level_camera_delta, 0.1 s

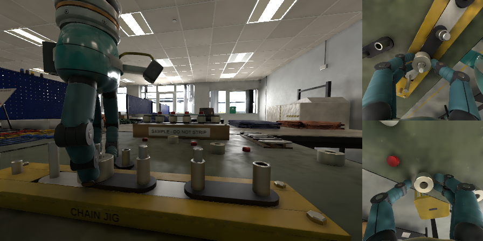R 319 80 144, 0 100 1, -36 0 93, 44, tips 0 -31 145, 12 30 146, -12 30 146. L -105 57 155, -1 100 2, 32 2 -95, 30, tips 0 23 145, 12 -23 146, -12 -24 147. Base. Camera 102, 0 5 100, 100 0 0

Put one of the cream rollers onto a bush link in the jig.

R500500500500500500492t500503500i500496500m500497500 L500499500500500500486t500499500i500500499m500501500 B500500500
